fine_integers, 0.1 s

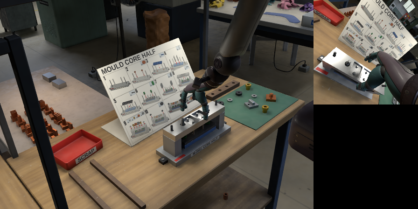R 548 115 126, 0 -1 -100, 98 22 0, 84, tips 15 -2 124, 24 95 127, 6 98 125, -10 40 66, -22 39 60. Base. Camera -212 664 702, 76 -41 -50, -50 -87 -6
54790,11509,12567,19619,24501,-130,8368,1518,-185,12419,2367,9529,12678,609,9836,12495,-977,4009,6639,-2153,3894,5992,0,0,0

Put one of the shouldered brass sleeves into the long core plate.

54757,9480,15021,19778,24373,-156,6598,1519,1175,12406,2369,8837,12530,609,8573,12491,-982,4004,6678,-2126,3825,6030,12,-17,1
